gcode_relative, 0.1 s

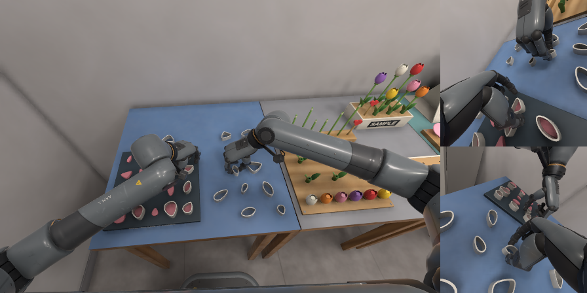R 480 -66 32, -1 0 -100, -4 100 0, 7, tips 16 29 123, 25 61 125, 6 44 67, -13 40 59. L 490 96 43, 0 3 -100, -86 51 1, 30, tips 17 -14 123, 26 -78 125, 6 -43 75, -13 -40 66. Base. Head -2 52. Camera 126 -2 617, 61 -2 -79, -3 -100 0

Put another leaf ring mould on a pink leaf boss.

T1 G91 G1 X-2.1 Y5.3 Z7.4 A0.0 B0.0 C-1.0 S0.0
T2 G91 G1 X1.0 Y1.3 Z11.6 A0.0 B0.0 C0.5 S30.1
